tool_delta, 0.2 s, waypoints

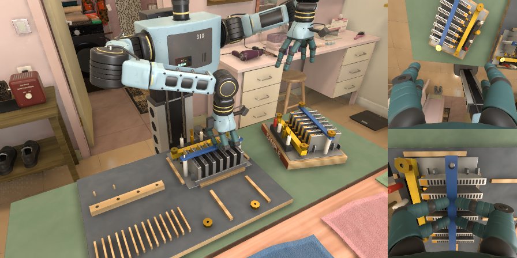R 74 518 663, 0 100 0, 45 0 -89, 7, tips 19 -12 108, 19 12 108, -19 12 108, -19 -12 108. L 343 315 875, 0 100 0, -85 0 -53, 112, tips 19 66 131, 19 -66 131, -19 -66 131, -19 66 131. Base. Camera 607, -2 56 83, 100 3 0

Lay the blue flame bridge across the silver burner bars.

R500500491500500500507t500497500i500504500m500504500r500497500 L500500500500500500500 B501499500
